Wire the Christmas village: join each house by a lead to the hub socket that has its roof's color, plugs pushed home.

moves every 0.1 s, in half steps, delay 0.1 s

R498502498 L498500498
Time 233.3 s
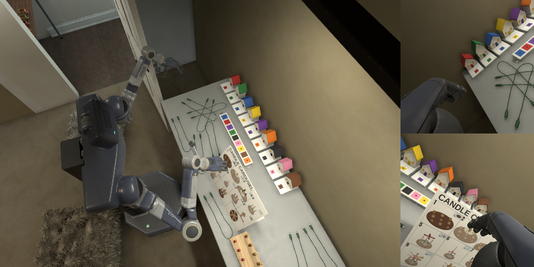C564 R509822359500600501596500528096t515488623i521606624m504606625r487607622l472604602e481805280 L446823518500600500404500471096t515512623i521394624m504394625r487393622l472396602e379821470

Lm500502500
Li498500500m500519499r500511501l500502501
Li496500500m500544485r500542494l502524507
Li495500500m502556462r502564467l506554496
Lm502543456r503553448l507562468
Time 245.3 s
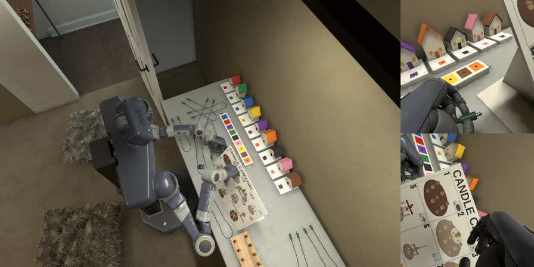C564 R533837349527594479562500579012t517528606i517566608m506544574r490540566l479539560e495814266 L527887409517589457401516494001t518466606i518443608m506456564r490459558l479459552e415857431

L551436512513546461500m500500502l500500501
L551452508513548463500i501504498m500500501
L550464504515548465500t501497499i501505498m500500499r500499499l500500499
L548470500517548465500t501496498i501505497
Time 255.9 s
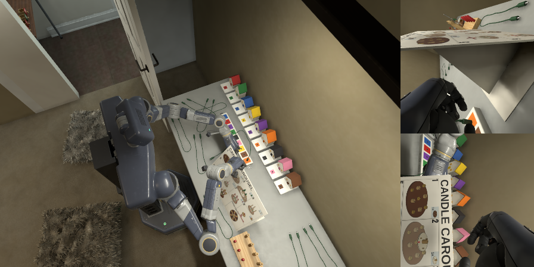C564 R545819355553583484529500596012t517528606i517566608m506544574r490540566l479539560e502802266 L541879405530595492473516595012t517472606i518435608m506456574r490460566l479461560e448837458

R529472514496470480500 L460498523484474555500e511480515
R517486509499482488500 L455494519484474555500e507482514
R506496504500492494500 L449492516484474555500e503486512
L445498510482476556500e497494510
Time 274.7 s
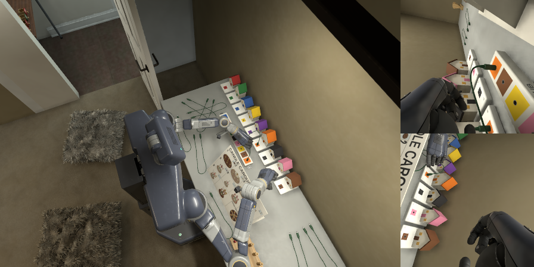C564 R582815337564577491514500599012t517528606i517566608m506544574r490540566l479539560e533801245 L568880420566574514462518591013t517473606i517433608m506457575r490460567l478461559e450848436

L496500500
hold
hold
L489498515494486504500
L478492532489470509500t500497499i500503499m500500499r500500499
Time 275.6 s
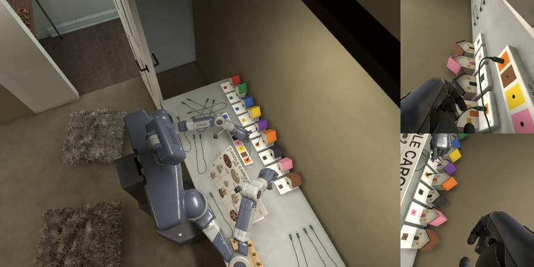C564 R582815337564577491514500599012t517528606i517566608m506544574r490540566l479539560e533801245 L561877431551583523430524567009t518470606i518436607m506457573r490460566l479461559e442852427

L458490557475434508500l500500501
L458490557474434506500t500501500m500500501
L456492558474434504500
L456494556476434500500
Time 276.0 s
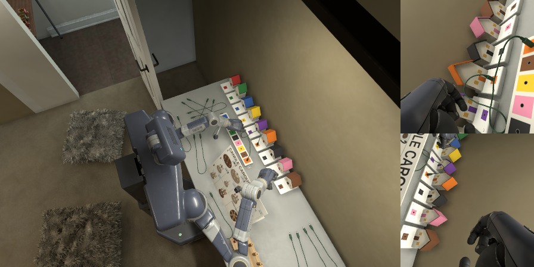C564 R582815337563577491514500599012t517528606i517566608m506544574r490540566l479539560e533801245 L551874444534590527407529521011t517472607i518435608m506456574r490460566l479461559e440857411

L458494553478434498500
L458496553478434498500
L456498554480434496500
L458498553479436492500
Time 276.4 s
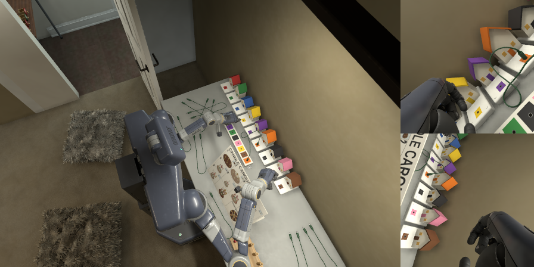C564 R582815337563577491514500599012t517528606i517566608m506544574r490540566l479539560e533801245 L542873456522594525410529468011t517472606i518435608m506456574r490460566l479461560e441858403

L458498551481436491500
L456498552483434489500
L456500552483434487500
L456500552485434487500
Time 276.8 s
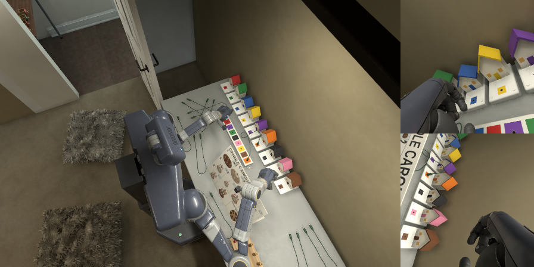C564 R582815337563577491514500599012t517528606i517566608m506544574r490540566l479539560e533801245 L533873468518596520439527426011t517472606i518435608m506456574r490460566l479461560e442858403

L454502550487432487500e505496540
L454504550487432485500
L452504550489432483500
L454504548490432481500
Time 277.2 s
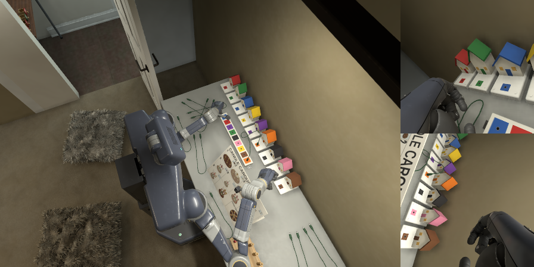C564 R582815337563577491514500599012t517528606i517566608m506544574r490540566l479539560e533801245 L523873479518596519486522404011t517472606i518435608m506456574r490460566l479461560e444857410

L454506548492432481500
L452506550492432481500
L452508550496432478500
L452512548498430478500
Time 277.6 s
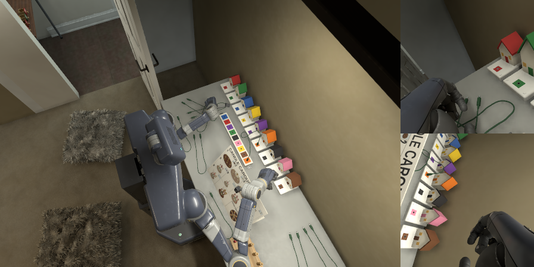C564 R582815337564577491514500599012t517528606i517566608m506544574r490540566l479539560e533801245 L513873490521595524538514409011t517472606i518435608m506456574r490460566l479461560e447856417

L452516548500430480500e521484544
L454518550502432480500e521482544
L456524550505434482500e523484540
L459526545507440483500
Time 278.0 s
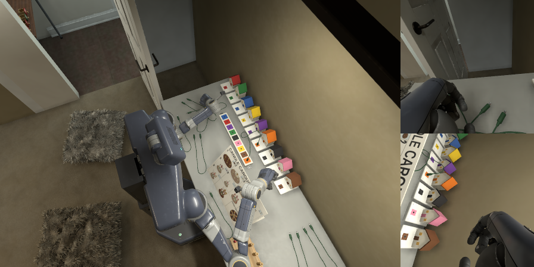C564 R582815337564577491514500599012t517528606i517566608m506544574r490540566l479539560e533801245 L503877502521591536580505441011t517472606i518435608m506456574r490460566l479461560e452853425

L473530536505458488500
L486530523503476492500
L493518511
L496506502500498500500
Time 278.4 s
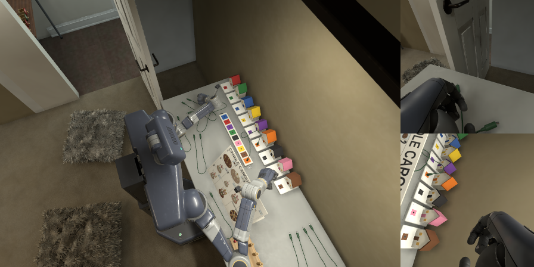C564 R582815337564577491514500599012t517528606i517566608m506544574r490540566l479539560e533801245 L498883509516588544594500465011t517472606i518435608m506456574r490460566l479461560e455851429

L498502500
hold
L500506500
L503520508
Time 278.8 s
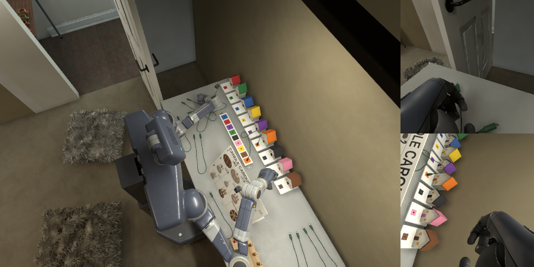C564 R582815337564577491514500599012t517528606i517566608m506544574r490540566l479539560e533801245 L498883509516588544594500465011t517472606i518435608m506456574r490460566l479461560e455851429

L503540516
L508558523
L510568527
L508566527
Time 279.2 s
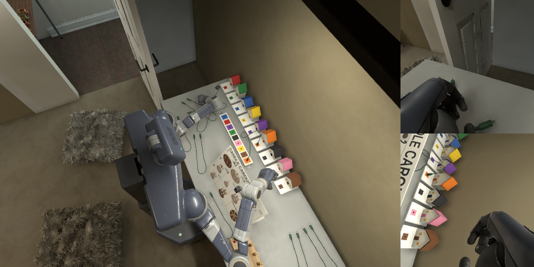C564 R582815337564577491514500599012t517528606i517566608m506544574r490540566l479539560e533801245 L500893513516588544594500465011t517472606i518435608m506456574r490460566l479461560e458849431

L508556525
L505540518
L503524510
L500512504
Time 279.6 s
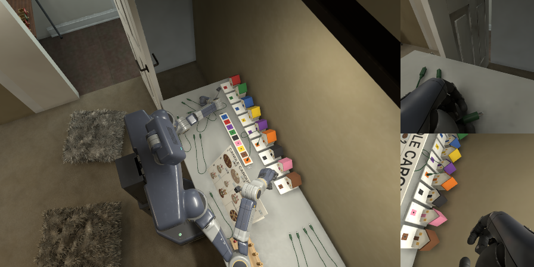C564 R582815337564577491514500599012t517528606i517566608m506544574r490540566l479539560e533801245 L501903518516588544594500465011t517472606i518435608m506456574r490460566l479461560e462847435

hold
hold
hold
hold
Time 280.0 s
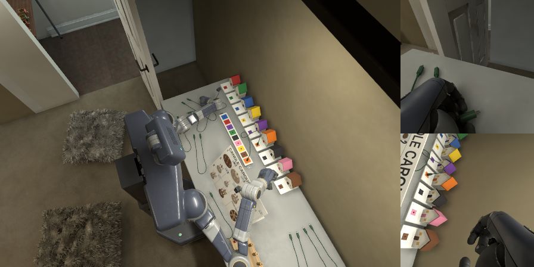C564 R582815337564577491514500599012t517528606i517566608m506544574r490540566l479539560e533801245 L502904519516588544594500465011t518472606i518435608m506456574r490460566l479461560e462846435

Lt500499500i500501499
Lt500495500i500505500
hold
hold
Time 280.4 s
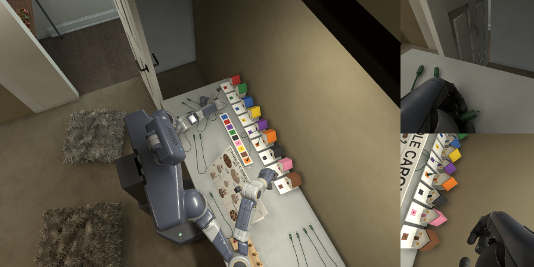C564 R582815337563577491514500599012t517528606i517566608m506544574r490540566l479539560e533801245 L502904519516588544594500465006t518468606i518438608m506456574r490460566l479461560e462846435

Li501505500
Lt500499500i501505500
Lt500498500i501505500
Lt500501500i500501500
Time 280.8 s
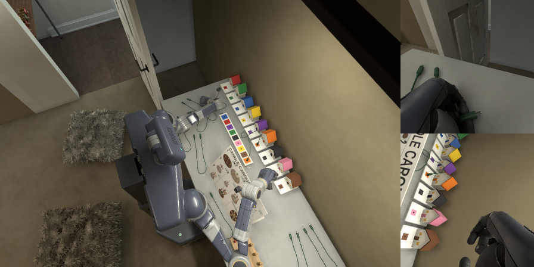C564 R582815337564577491514500599012t517528606i517566608m506544574r490540566l479539560e533801245 L502904519516588544594500465002t518466606i519442608m506456574r490460566l479461560e462846435

L498506498t500497499i500504498m500500499r500500499l500500499
Lt500494497i501506496m500500497r500500497l501500497
L498504498t500493497i501507496
Lm500500497r500500497
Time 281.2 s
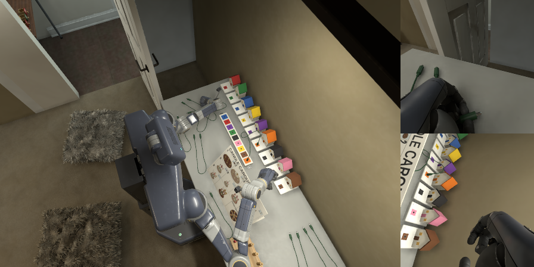C564 R582815337564577491514500599012t517528606i517566608m506544574r490540566l479539560e533801245 L502904519516588544594500465001t518466606i519444607m506456572r490460563l479461557e462846435

Lm500500497r500500497l501500498
Li501506498m500500497l501500498
Lt500494497i501507497m500500497r500500497l500500498
Lm500500497r500500497l500500498
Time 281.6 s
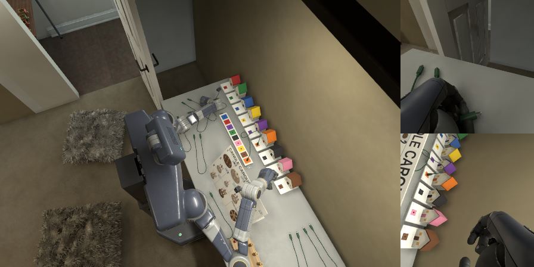C564 R582815337564577491514500599012t517528606i517566608m506544574r490540566l479539560e533801245 L502904518516588544594500465000t518466606i519444607m506456568r490460561l479461555e462847435

Lt500493497m500500497l500500498
Lm500500497r500499497l500499498
hold
L498488494t501491496i502509496m500499498l500499499
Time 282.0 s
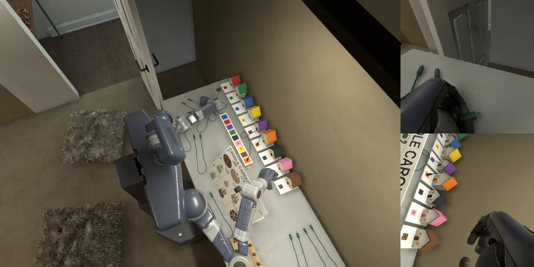C564 R582815337564577491514500599012t517528606i517566608m506544574r490540566l479539560e533801245 L502904518516588544594500465000t518465606i519444607m506456565r490459557l479460553e462847435

L499460488502502500500t501490495i502510495m500499498r500499499l500499499
L500428480502506502500t501493497i502507497l500499499
L500402472504512506500t500495498i500505498r500499499l500499499
L498388468507518508500t500494498i500506497r499499499
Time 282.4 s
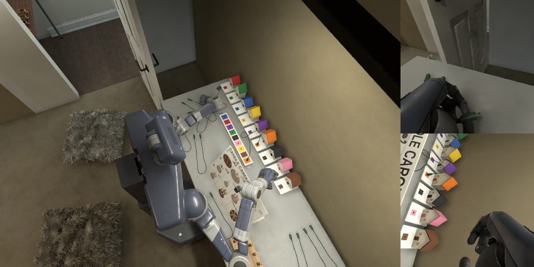C564 R582815337563577491514500599012t517528606i517566608m506544574r490540566l479539560e533801245 L502889514517588545592502461001t518466606i520444608m506455563r490459556l478459551e458850431

L497384466507522508500t500493497i500507496r499498499
L499382466509522509500t501492496i501508495e481504493
L500382468509524511500t502491496i502509495e486500503
L500384470511526509500t502490495i502510494e490498507
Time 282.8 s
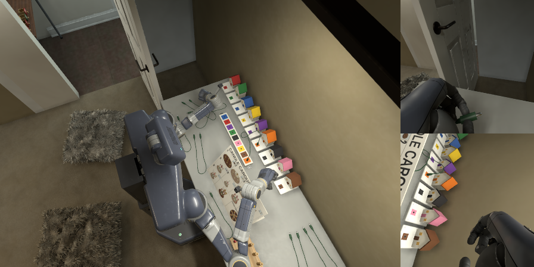C564 R582815337564577491514500599012t517528606i517566608m506544574r490540566l479539560e533801245 L502863507519586547583511446001t517466606i519444608m506455563r490457556l478458551e453852428

L500384470513526509500t501489495e495496510
L500382470515528509500e497492516
L500382472517530509500e500488522
L500384472519530509500e500486528
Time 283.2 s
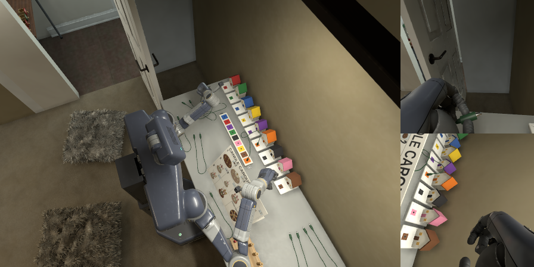C564 R582815337563577491514500599012t517528606i517566608m506544574r490540566l479539560e533801245 L502837501524583551569523431001t517465606i519444608m506455563r490457556l478458551e452851430

L500386474521530506500e503482534
L498388476522534504500e501482534
L500390478526538504500e494482533
L500392480532538502500e488482529
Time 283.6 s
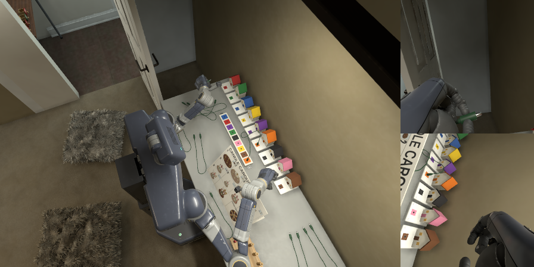C564 R582815337563577491514500599012t517528606i517566608m506544574r490540566l479539560e533801245 L503811495535574557549538421001t517465606i519444608m506455563r490457556l478458551e451848436

L501394482534538497500e484484527
L501392482534536493500e489478535
L503388482529530490500e500464550
L506386479523524488500e513444567
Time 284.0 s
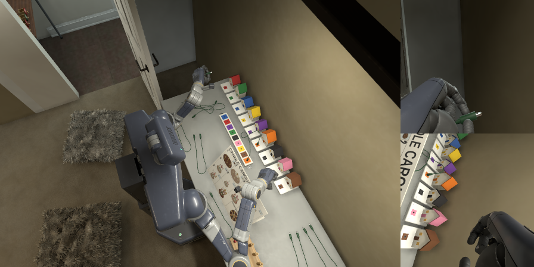C564 R582815337564577491514500599012t517528606i517566608m506544574r490540566l479539560e533801245 L504786492553558562530556423001t517465606i519444608m506455563r490457556l478458551e449843443

L506384477517516491500e528424582
L506384475515512491500e538408581
L508384475513512491500e544398573
L508386473511510491500e549392560
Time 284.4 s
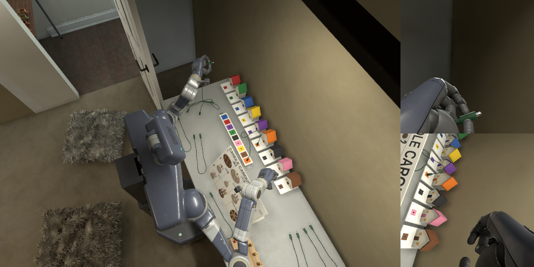C564 R582815337564577491514500599012t517528606i517566608m506544574r490540566l479539560e533801245 L507760487564546562525563427001t517465606i519444608m506455563r490457556l478458551e456825459

L508390471509508491500e550390548
L506406475510506493500e539406533
L503432482508504495500e528430520
L501462488504502496500e517458511
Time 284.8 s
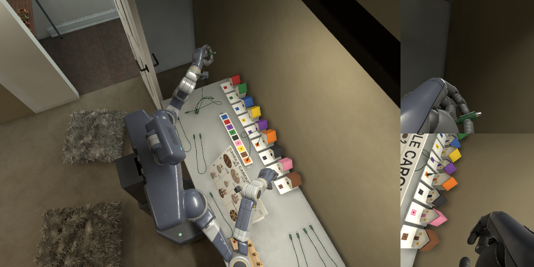C564 R582815337564577491514500599012t517528606i517566608m506544574r490540566l479539560e533801245 L509739482569539561525566429001t517465606i519444608m506455563r490457556l478458551e464806466

L500484494
L498498498
hold
hold
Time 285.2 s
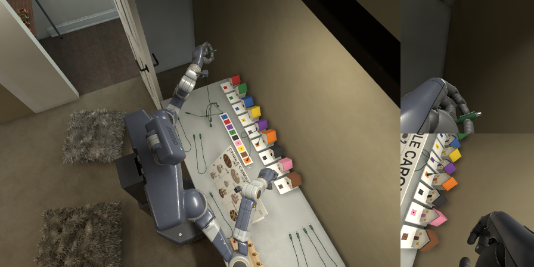C564 R582815337564577491514500599012t517528606i517566608m506544574r490540566l479539560e533801245 L509737481569538561526566430001t517465606i519444608m506455563r490457556l478458551e465804467

hold
hold
B500500502
B499500511
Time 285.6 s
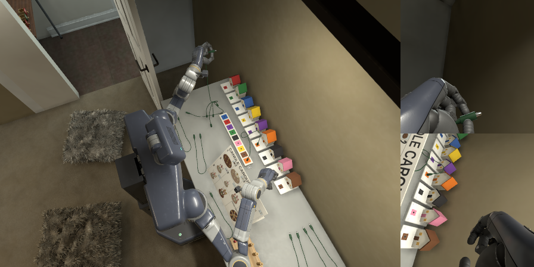C564 R582815338564577491514500599012t517528606i517566608m506544574r490540566l479539560e533801245 L509737481569538561526566430001t517465606i519444608m506455563r490457556l478458551e464805467

B497501527
B494502544
B493502556
L490502503500502500500t501491495i502508495 B492502562
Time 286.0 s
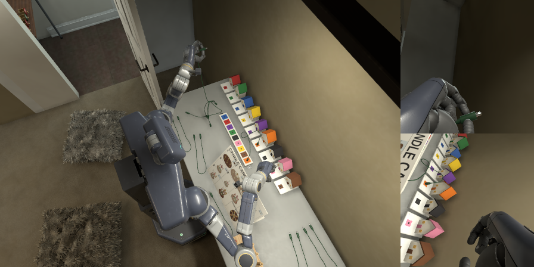C564 R579815353564577499502500600012t517528606i517566608m506544574r490540566l479539560e542801256 L489737487561538569534566433001t517465606i519444608m506455563r490457556l478458551e447804468

Lt500494497i501505498 B492502563
Lt500495497i501504498 B493502558
L502500496t500494497i500505497 B495502547
Lt501493496i501507496 B496502532
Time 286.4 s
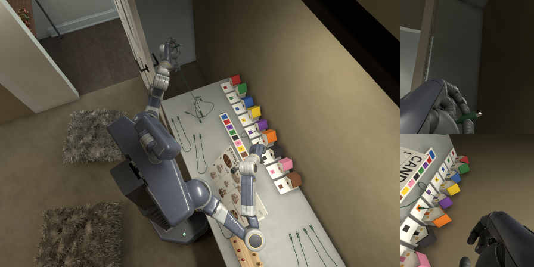C564 R571814376563577510485500599012t517528606i517566608m506544574r490540566l479539560e552801273 L459737492549538578545566440001t517466606i519444608m506455563r490457556l478458551e422805465

B498501514
Lt500495498i501505498
hold
hold
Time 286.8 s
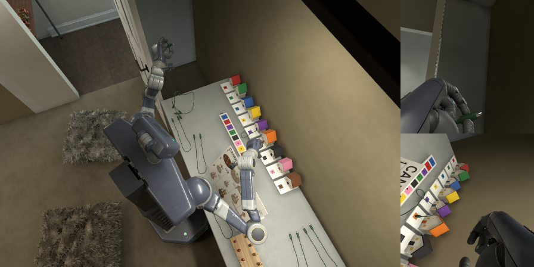C564 R570815379563577511482500598012t517528606i517566608m506544574r490540566l479539560e553801276 L456737493547538579546566441001t517466606i519444608m506455563r490457556l478458551e418805465

hold
hold
hold
hold
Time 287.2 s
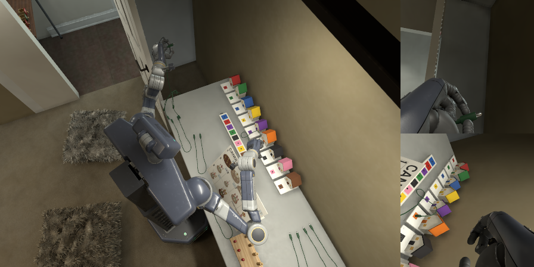C564 R570815379563577512482500598012t517528606i517566608m506544574r490540566l479539560e553801276 L456737492547538579546566441001t517466606i519444609m506455563r490457556l478458551e418805465

hold
hold
L500506498
L502532496500504502500
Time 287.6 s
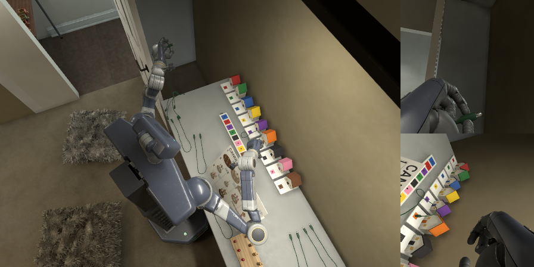C564 R570815379563577512482500598012t517528606i517566608m506544574r490540566l479539560e553801276 L456738492547538579546566441001t517466606i519444609m506455563r490457556l478458551e418805465

L511558491500510504500
L533570481499528508500
L558570471497546514500e491566467
L568564465500554520500t501494497i501506497e487558465
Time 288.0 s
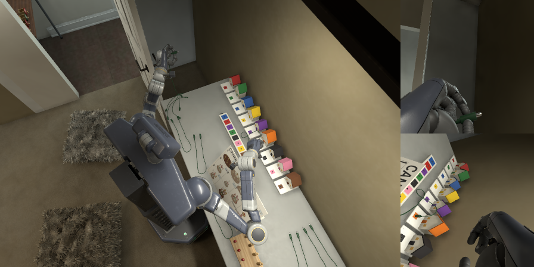C564 R570815379563577511482500598012t517528606i517566608m506544574r490540566l479539560e553801276 L464751488559542568529568433001t517466606i519444609m506455563r490457556l478458551e416820458

L571558462502558520500i501507496e489552467
L573556462504558520500t501492496
L573554462506558522500t501491495i502508495
L573552462508558521500t501490495i502509495
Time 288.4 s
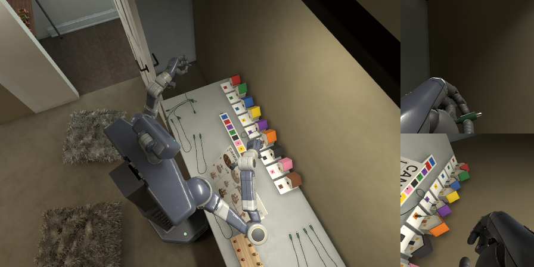C564 R570815379563577512482500598012t517528606i517566608m506544574r490540566l479539560e553801276 L481764479575552540488572431001t517466606i519444608m506455563r490457556l478458551e415832450

L573552462510558521500t501489494i502510494
L575554460512558521500
L575554458514558521500
L573552458516558521500
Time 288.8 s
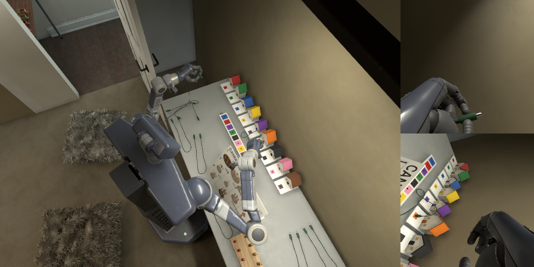C564 R570815379563577512482500598012t517528606i517566608m506544574r490540566l479539560e553801276 L497776469578562512450572451001t517465606i519444608m506455563r490457556l478458551e416836446

L573552458518556521500
L573552456521556518500
L573554454523556516500e526478520
L571556452527554514500
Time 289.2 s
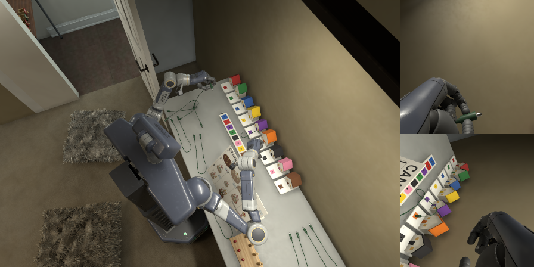C564 R570815379563577512482500598012t517528606i517566608m506544574r490540566l479539560e553801276 L513787459568573490427567489001t517465606i519444608m506455563r490457556l478458551e420834448

L569558453529552514500
L566560451531550512500
L566562449533548508500
L564566447535548505500
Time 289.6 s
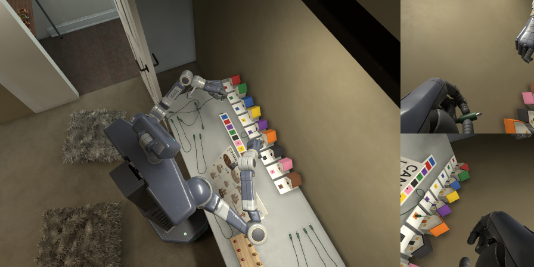C564 R570815379563577512482500598012t517528606i517566608m506544574r490540566l479539560e553801276 L528801448557581484426558533001t517465606i519444608m506455563r490457556l478458551e430831451

L562568445534546503500
L558572445536544499500
L556574446538544495500
L552578444537542491500e542494493
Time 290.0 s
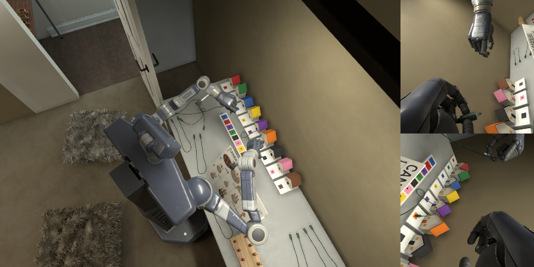C564 R570815379563577512482500598012t517528606i517566608m506544574r490540566l479539560e553801276 L542816436551585488444544570001t517465606i519444608m506455563r490457556l478458551e441828450

L550582444537538487500t501493496i501507496e535500489
L546588444537534483500t501491496i501508496e531510480
L542592443537532479500t501492496i501507496e526518472
L538594443534530477500t501493497i500506497e518524469
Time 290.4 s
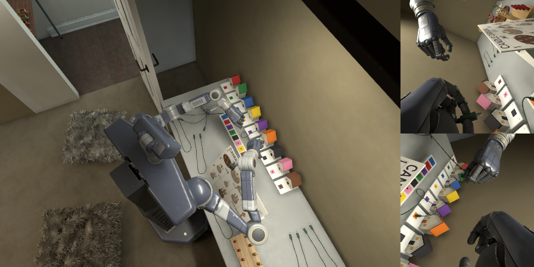C564 R570815379563577512482500598012t517528606i517566608m506544574r490540566l479539560e553801276 L553835424559580496470526592001t517465606i520444608m506455563r490457556l478458551e448831445

L534598445532526473500t501492496i500507496e511530465
L530602448528522472500t501491496i501508496e503536460
L526604448526520470500t501490495i502509495e497540456
L522602452522516470500t501489494i502510494e493538454
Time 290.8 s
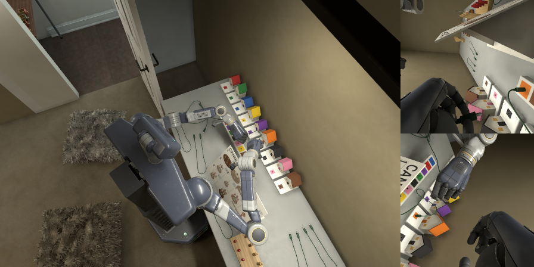C564 R570815379563577512482500598012t517528606i517566608m506544574r490540566l479539560e553801276 L560857412574567500491509599001t517465606i519444608m506455563r490457556l478458551e448839436

L517598459516512473500e491534457
L508578473510508479500
L501554486505504490500
L500528496504500496500t501491496i502508496
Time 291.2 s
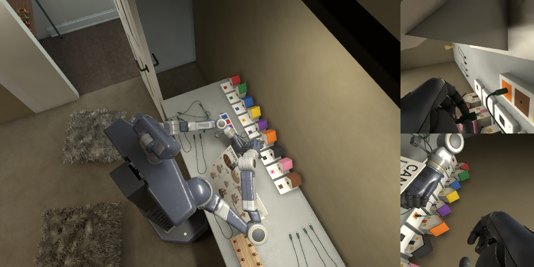C564 R570815379563577512482500598012t517528606i517566608m506544574r490540566l479539560e553801276 L563874405583555500498502600001t517465606i519444608m506455563r490457556l478458551e446845428

Lt500494497i501505497
Lt500495498i500504498
Li500505498
hold
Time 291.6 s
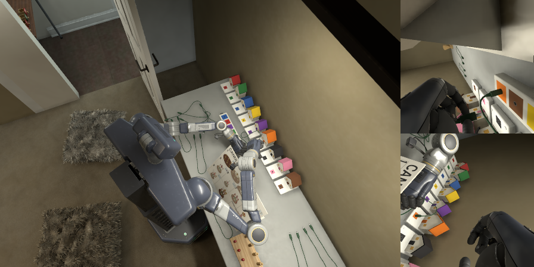C564 R570815379563577512482500598012t517528606i517566608m506544574r490540566l479539560e553801276 L564875405584555501498501600001t517465606i518444608m506455563r490457556l478458551e446845428

hold
hold
L498498500
hold
hold
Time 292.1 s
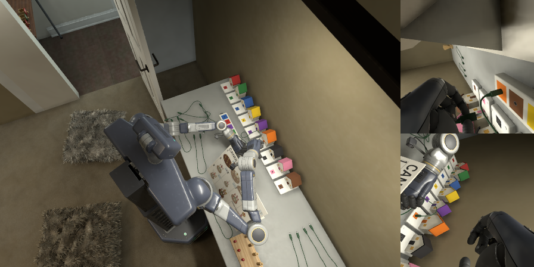C564 R570815379563577512482500598012t517528606i517566608m506544574r490540566l479539560e553801276 L564874405584555501498501600001t517466606i518444609m506455563r490457556l478458551e446845428

hold
L500524500498500500500
L502546500496500498500t500496498i501505497r500500501
L502560500496502498500m500500501l501500501
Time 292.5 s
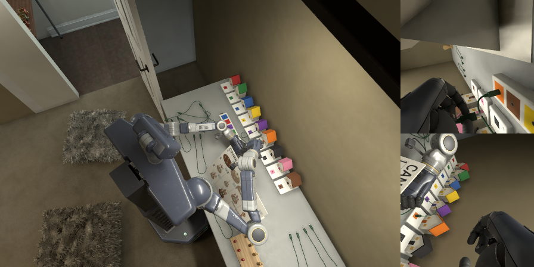C564 R570815379563577512482500598012t517528606i517566608m506544574r490540566l479539560e553801276 L564879405584555501498503600001t517466606i518444609m506455563r490457556l478458551e447846426

L500562500496502500500r500501501
L500550500i501504498m500500502r500501501
L498534500l500501501
L498518500r500500501
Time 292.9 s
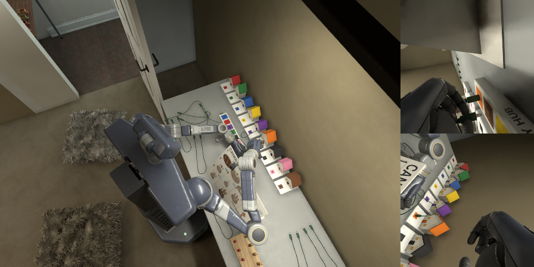C564 R570815379563577512482500598012t517528606i517566608m506544574r490540566l479539560e553801276 L565890405584555499499504600001t517466606i519444608m506455565r490458557l478459552e449846424

hold
L498500500
Lt501497498m500500501
hold
L498502500
